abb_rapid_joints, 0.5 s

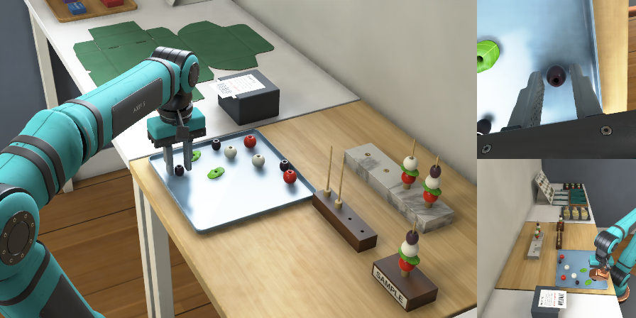R joints -42 -26 125 0 81 -48, 303 221 25, 0 0 -100, -100 0 0, 29. Camera -93 -864 834, 37 74 -57, 90 -44 0
MoveAbsJ [-42.3,-26.1,125.5,0.0,80.8,-47.7], vmax, fine, tool0;
g_MoveTo 28.8;

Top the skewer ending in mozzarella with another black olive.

MoveAbsJ [-42.3,-26.1,126.0,0.1,80.3,-47.8], vmax, fine, tool0;
g_MoveTo 22.9;
